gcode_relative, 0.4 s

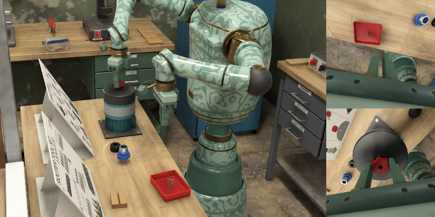R 458 -24 213, -1 0 -100, -64 -77 0, 37. L 393 386 241, 0 0 -100, 3 -100 0, 10. Base. Camera 822 1706 979, -27 -85 -45, -96 29 4

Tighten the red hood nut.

T1 G91 G1 X-0.5 Y-0.5 Z-0.2 A0.0 B0.0 C-0.3 S51.7
T2 G91 G1 X0.0 Y0.0 Z0.0 A0.0 B0.0 C0.0 S9.8
